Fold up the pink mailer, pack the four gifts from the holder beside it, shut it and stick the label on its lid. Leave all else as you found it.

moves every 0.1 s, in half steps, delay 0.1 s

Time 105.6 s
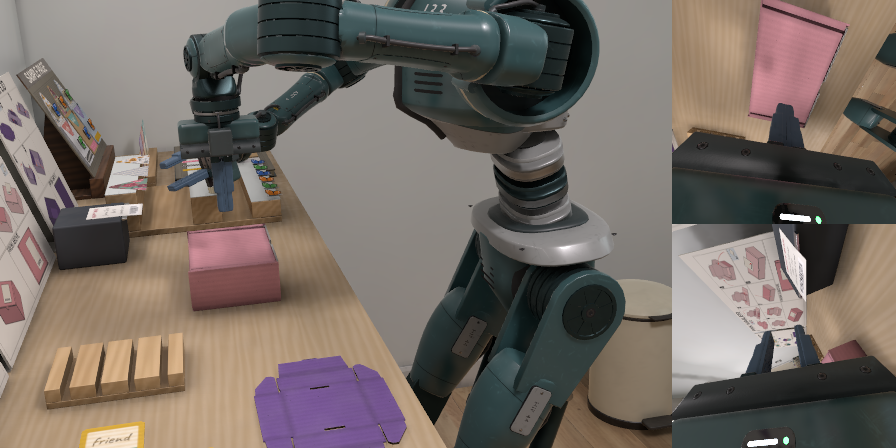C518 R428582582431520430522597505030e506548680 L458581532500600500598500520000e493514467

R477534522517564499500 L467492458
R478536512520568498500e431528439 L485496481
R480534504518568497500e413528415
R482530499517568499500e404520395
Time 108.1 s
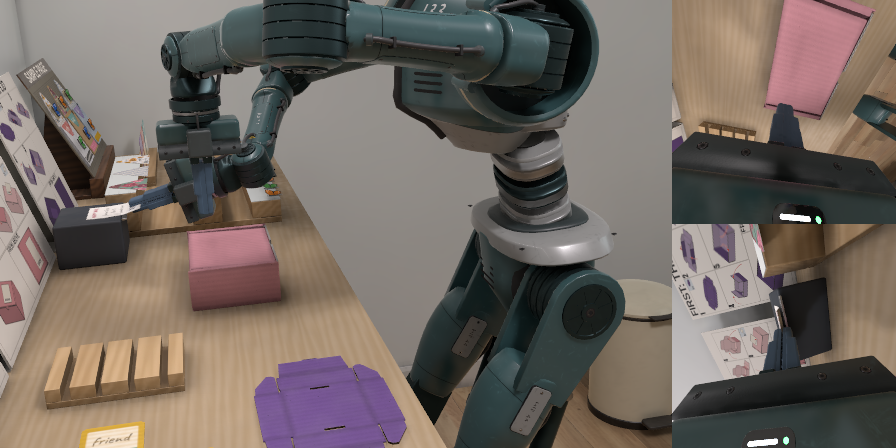C518 R411593583404527498527596506000e477547652 L453580525500600500598500520000e494514464

R536454507e500462515
R548456508e506472521
R563466486501500496500e492476491
R575482454500500492500e474482456
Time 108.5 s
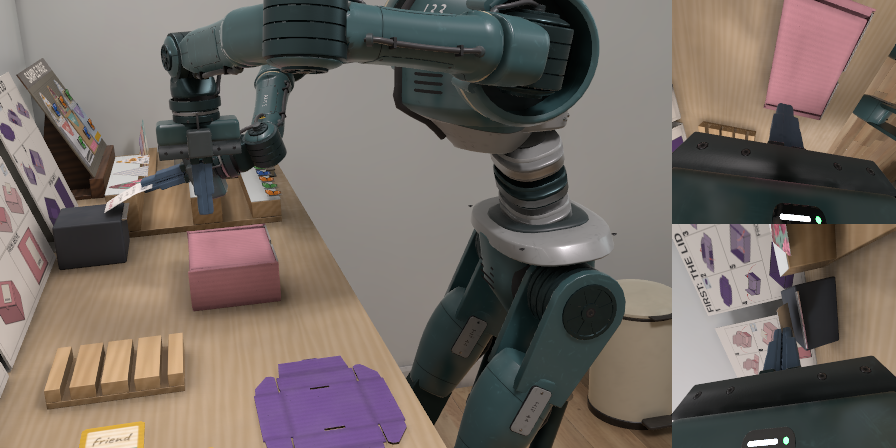C518 R418584585404527497527596506000e477540655 L453580525500600500598500520000e494515464

R582490431501500490500e459480423
R583492427502502488500e457480409
R583494427504502489500e458472391
R579498426504502489500e464464378
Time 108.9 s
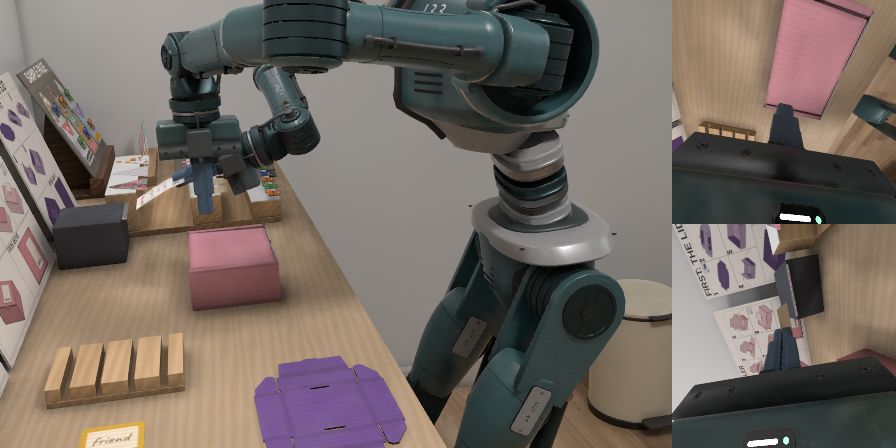C518 R435581573406534498534594506000e470536643 L453580525500600500598500520000e494515464

R575502420504500489500e474460367
R571506417502500488500e487464366
R569508417502502488500e500466364 Le499496502
R566508420502502488500e512464372
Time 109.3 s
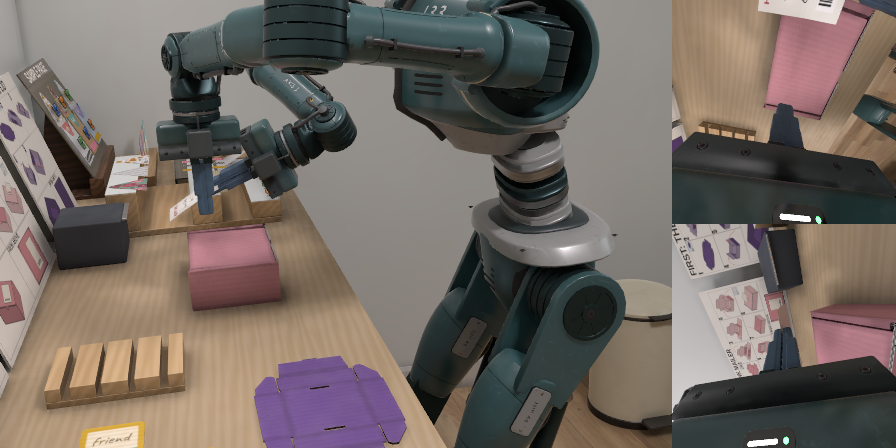C518 R451581557409541499541591508000e465529616 L453580525500600500598500520000e494515464

R549510444e515478409
R520502475
hold
hold
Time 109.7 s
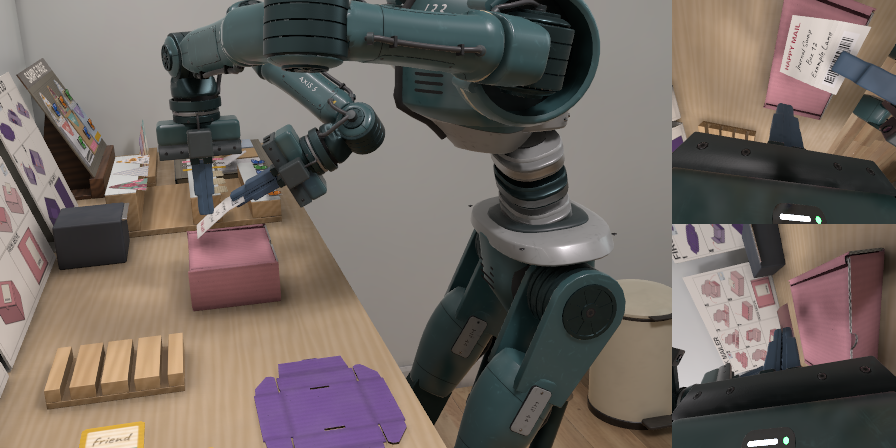C518 R460583545411546501546588509000e467524597 L453580525500600500598500520000e494514464

hold
hold
R500502500
R500504500
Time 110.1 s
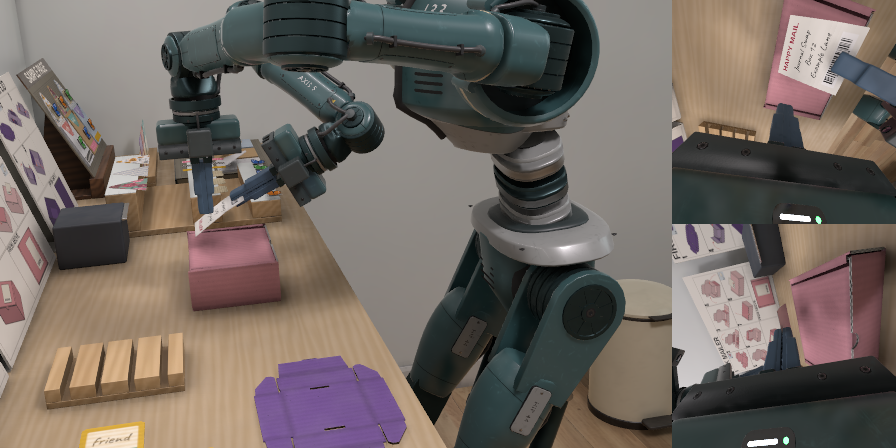C518 R460582545411546500546588509000e467524598 L453580525500600500598500520000e494514464

hold
hold
hold
R502518499e505500485 L502514540
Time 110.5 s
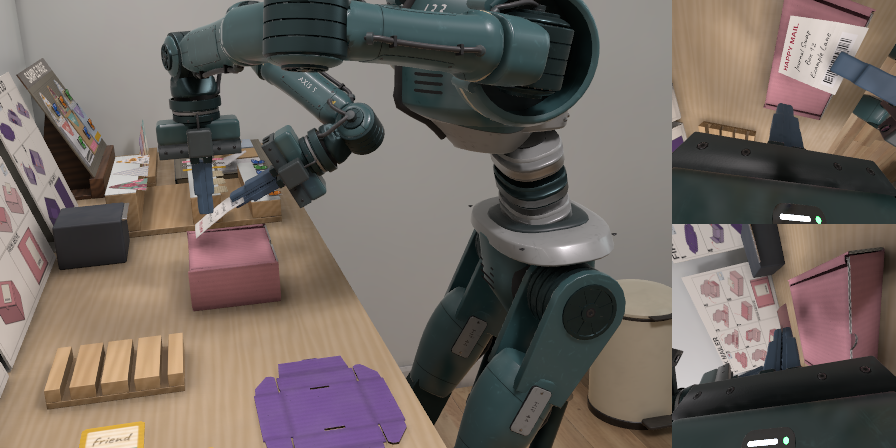C518 R460583545411546500546588509000e467524598 L453580525500600500598500520000e494514464

R505538497e506500475 L503530578
R508546500e506508473 L505542585
R513544504e503524482 L505546564
R516538503e502530486 L509550540
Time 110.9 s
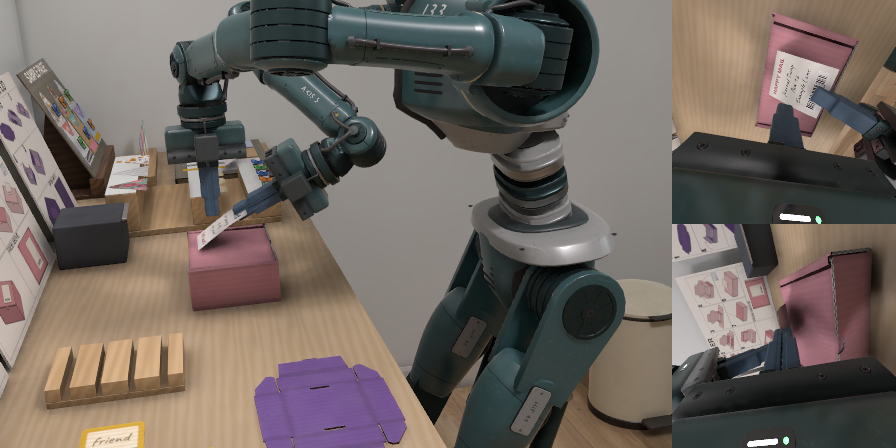C518 R462590545411546500546588509000e468526593 L454586539500600500598500520000e488518475

R514530502 L509552526
R508518500 L507550512
R502508499500500500510 L505542506
R500498500500500500509 L502524501
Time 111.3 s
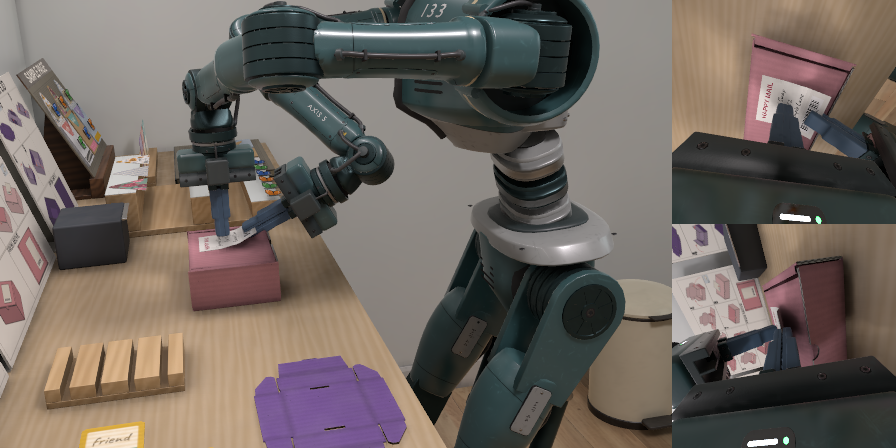C518 R464595546411546501546588509000e469530591 L455595544500600500598500520000e487522478

R504492499501500498500
R520484504501500490500
R533478514503500482500e498468508 L502508501500500500540e500504500
R527472548502500486500e500434515 L502498501500500500540e500496500
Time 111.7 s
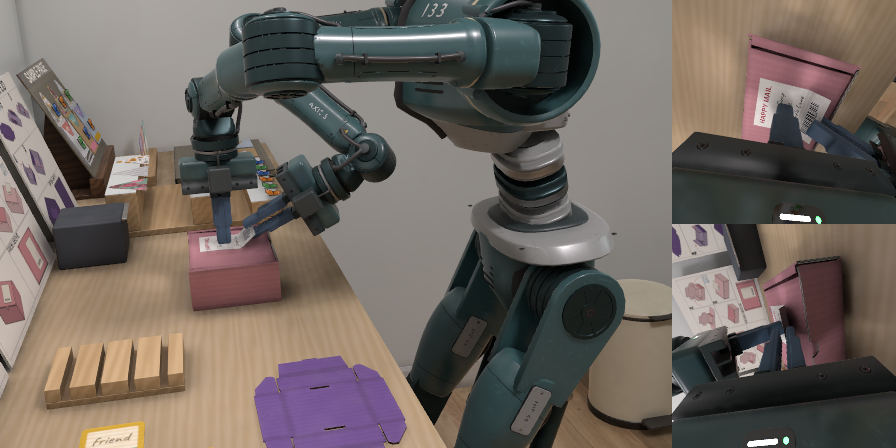C518 R466594546413549501548587509008e468529591 L455597544499600500598501520000e487523479

R507474580502498494540e503412526 L502488499500500500540
R483482589498496499540e499428552 L502486501500500500540
R472488579495494503540e493446569 L506490502500500500533
R462492570493492502540e496460582 L504502501499502502500
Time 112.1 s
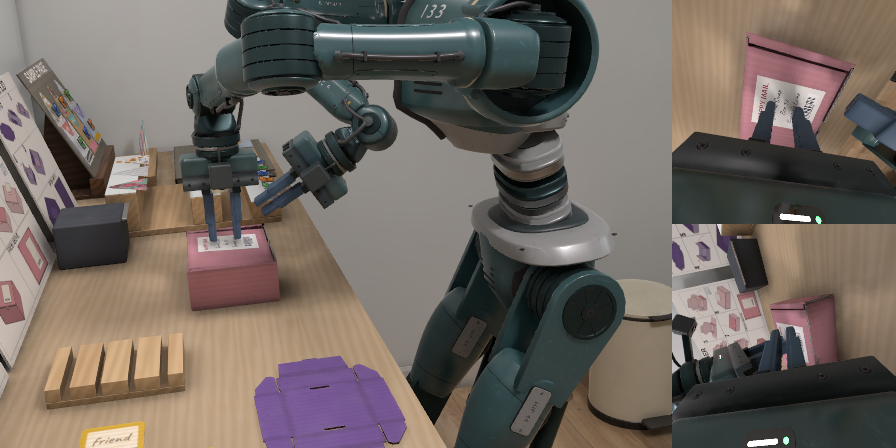C518 R467589561416553499553584510008e468512602 L456596544499600500598501520034e487522478

R453492563493490502540 L502510501499504504500
R445490556493490502540e508464599 L502516499499504504500
R441490551495490503540e510482618 L502518501
R442486553495490503540e521498638 L500514500
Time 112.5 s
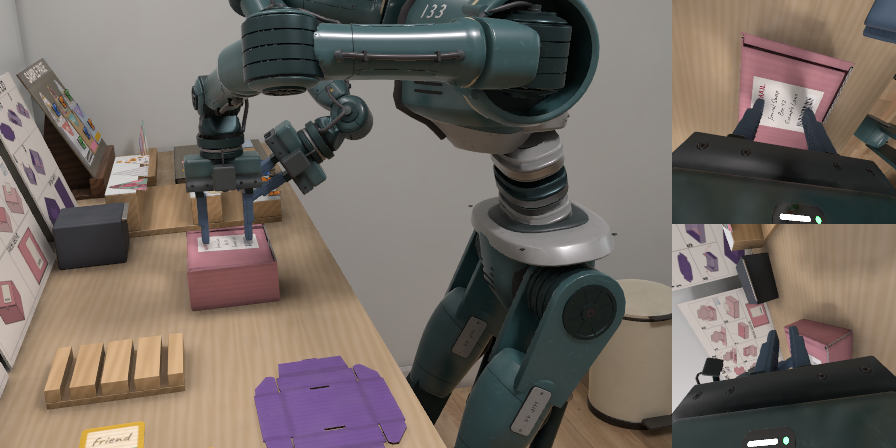C518 R459587573415552491551585509020e468506616 L456597544497600500598503518054e487522478

R452482554495492503536e532504642
R472486537496494501500e530506595
R490494514498498501500e512502535
hold
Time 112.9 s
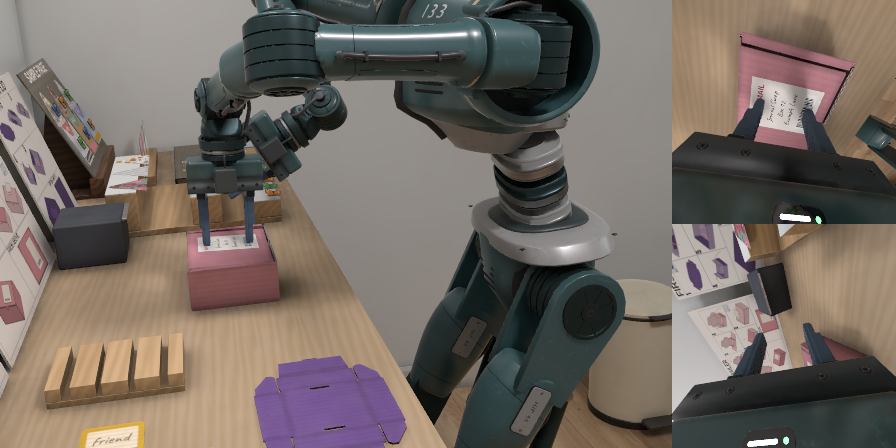C518 R449584583415550484550586509056e473506642 L457598544496600499598504518053e487522478

hold
hold
hold
R481492507e511500526 L500468487504500499500
R467480513e523500549 L499430470509500499500
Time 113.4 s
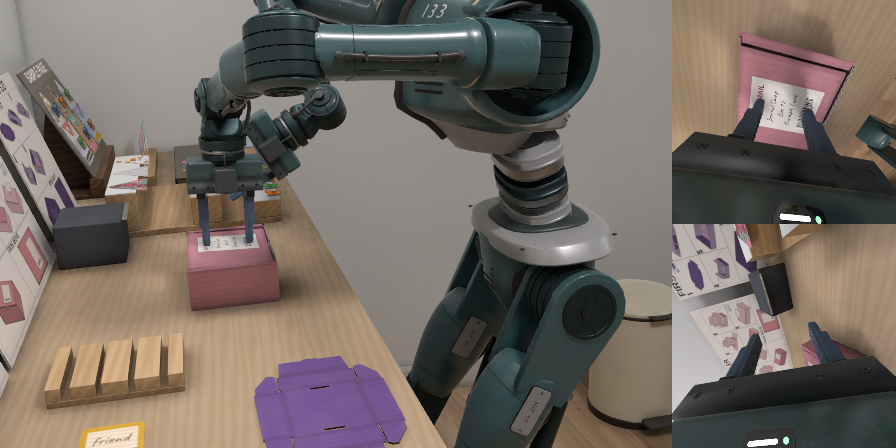C518 R449584583415550484549587509065e474506642 L457598544496600499598504518053e487522478

R459472517e529502561 L501420442513500500500
R462472516e530506559 L507440416513500500500
R460474515e530510553 L508458400513500500500
R462476514e526512544 L509468396511500499500
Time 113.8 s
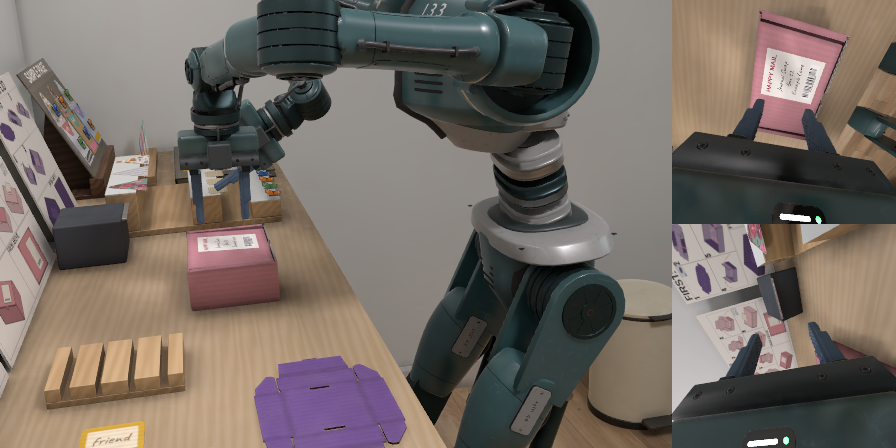C518 R442579586415550484549587509065e479506653 L457584533496600507598502518054e494516464

R478486510e517508528 L509472394511500499500
R493494504e506504508 L511474395511500499500
L512476393510500501500
L512476399510500501500
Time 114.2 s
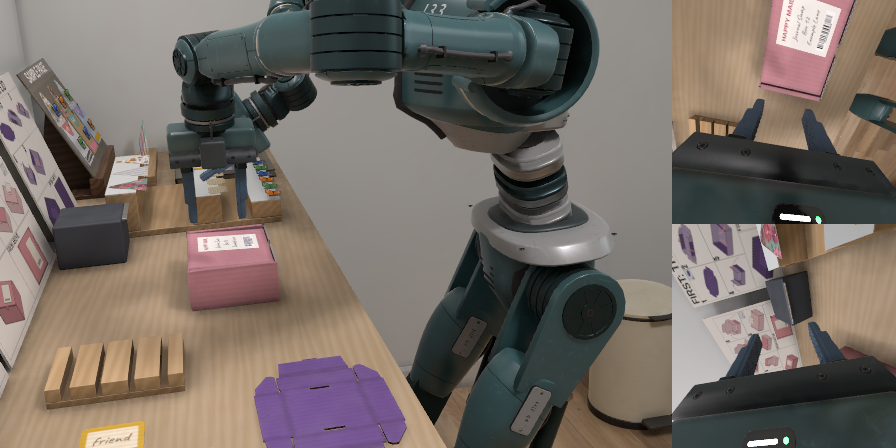C518 R437576588415550484549587509065e483508660 L459577508496599517598501518054e513517441

L507484435506500500500
hold
hold
hold
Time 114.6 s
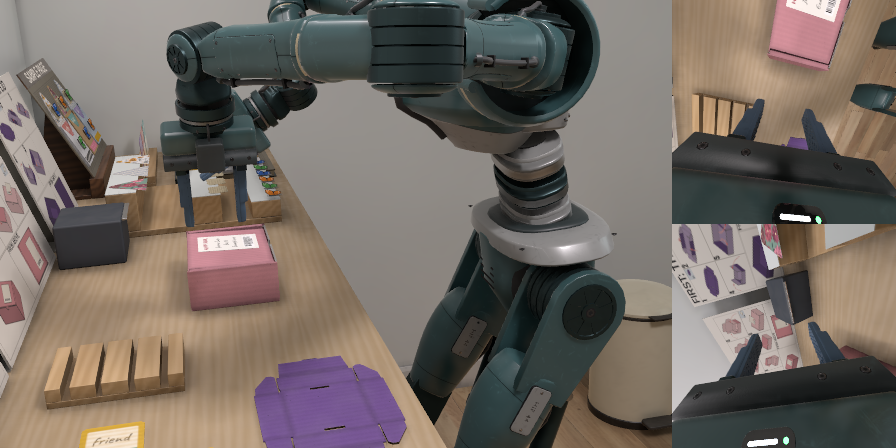C518 R437576587415550484549587509065e483508660 L461575497496598521598501518054e520518437

hold
hold
hold
hold
